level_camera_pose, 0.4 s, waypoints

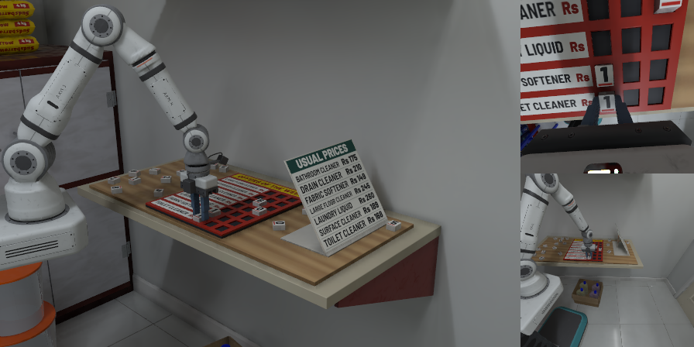R -177 599 1459, 1 100 0, 72 0 -69, 27. Base. Camera 1501, 0 31 95, 100 1 0
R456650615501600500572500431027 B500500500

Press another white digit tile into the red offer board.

R456650615501600500571499429042 B499500500
